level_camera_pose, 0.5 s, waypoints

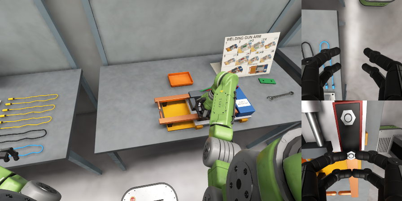R 278 694 412, -17 99 -2, 12 0 -99, 12, tips 18 -14 130, 18 13 131, -18 7 128, -18 -7 128. L -568 616 115, 0 100 0, 15 0 -99, 45, tips 18 31 147, 18 -30 147, -18 -30 147, -18 30 147. Base. Head -9 54. Camera 799, 0 81 58, 100 0 0
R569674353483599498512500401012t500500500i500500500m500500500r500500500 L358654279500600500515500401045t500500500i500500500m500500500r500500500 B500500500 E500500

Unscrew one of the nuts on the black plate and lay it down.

R573674349496599483597500474000t500504498i500492496r500501500 B500501500 E502500
